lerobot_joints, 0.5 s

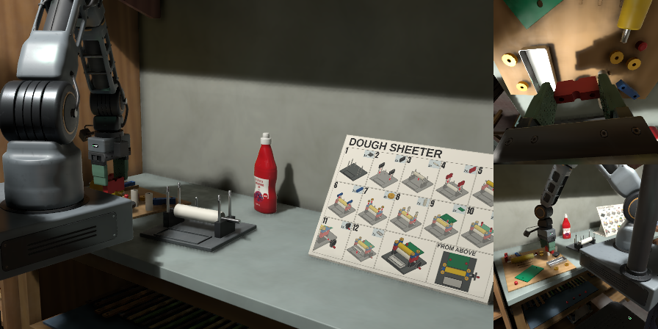R joints -36 35 113 0 32 117, 399 246 89, 0 0 -100, 99 17 0, 60. Torso joints 450. Base. Camera -605 -1067 483, 74 64 -22, 66 -75 0
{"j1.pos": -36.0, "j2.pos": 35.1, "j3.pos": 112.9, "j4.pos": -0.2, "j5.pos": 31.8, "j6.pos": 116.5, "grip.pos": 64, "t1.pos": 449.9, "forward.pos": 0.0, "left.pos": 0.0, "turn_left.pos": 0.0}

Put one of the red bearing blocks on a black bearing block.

{"j1.pos": -23.4, "j2.pos": 22.8, "j3.pos": 121.8, "j4.pos": -0.2, "j5.pos": 35.3, "j6.pos": 103.9, "grip.pos": 53, "t1.pos": 449.8, "forward.pos": 0.0, "left.pos": 0.0, "turn_left.pos": 0.0}
